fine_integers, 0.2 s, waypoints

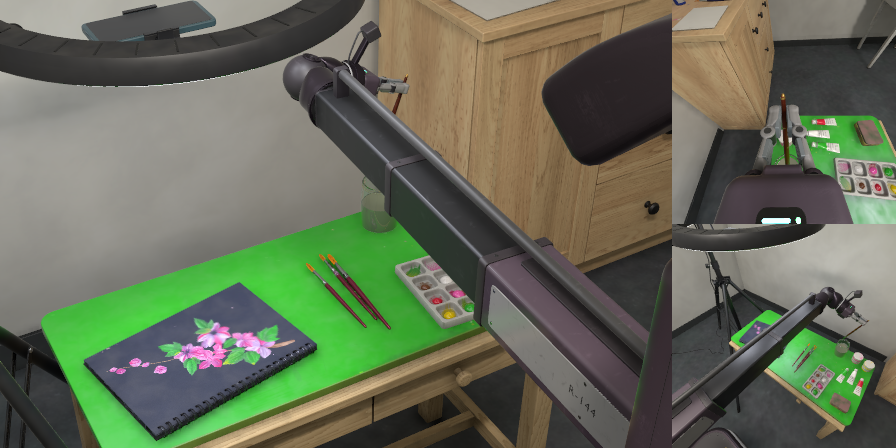R 978 -231 857, 4 -94 -34, -100 -5 0, 5. Camera -369 629 1690, 72 -39 -57, -48 -87 -1
97756,-23134,85689,14995,-14325,10529,502

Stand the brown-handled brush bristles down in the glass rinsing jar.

97740,-23125,84661,14988,-14323,10538,23
